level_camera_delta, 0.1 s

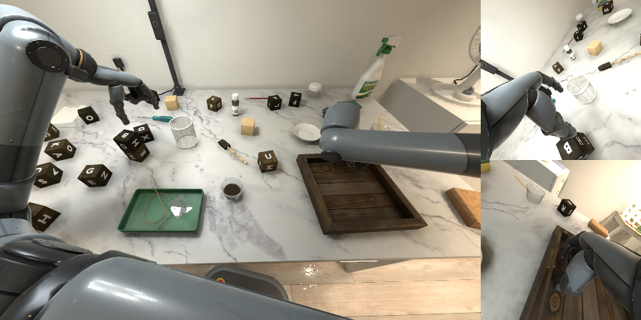R 347 423 342, 2 100 9, 100 -1 -10, 8, tips 17 29 108, 25 63 109, 6 44 75, -13 40 67. L -293 265 412, -1 100 0, -49 -1 -87, 54, tips 17 1 123, 28 -94 125, 6 -44 75, -13 -40 67. Base. Head 13 50. Camera 440, 0 76 65, 100 0 0

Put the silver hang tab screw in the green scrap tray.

R500502500500500500501t500500500i500500500m500500500r500500500 L500500500500500500499t500499500i500500500m500500500r500500499
